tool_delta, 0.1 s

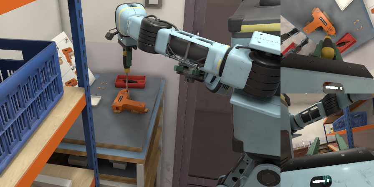R 162 451 976, -47 -42 -78, -86 -1 52, 52. L -58 496 1159, 0 100 1, -38 -1 92, 29. Base. Camera 1571, 0 49 87, 100 0 0

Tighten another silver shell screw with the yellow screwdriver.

R500501500 L500498505501499535471 B500500500
